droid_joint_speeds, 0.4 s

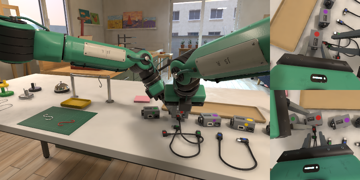R joints 91 32 -110 83 -109 44 -140, 755 -137 59, 50 20 -84, 38 -92 1, 29. L joints 84 -3 -105 35 -60 47 -40, 807 -92 50, 23 -52 -82, -92 -39 -1, 44. Torso joints 588. Camera 212 -276 313, 83 48 -30, 49 -87 -2

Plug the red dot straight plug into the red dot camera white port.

[0.24, 0.27, 0.05, 0.45, 0.03, 0.23, 0.09, 0.74, -0.06, -0.02, 0.01, -0.06, 0.00, -0.02, -0.05, 0.69, 0.000]
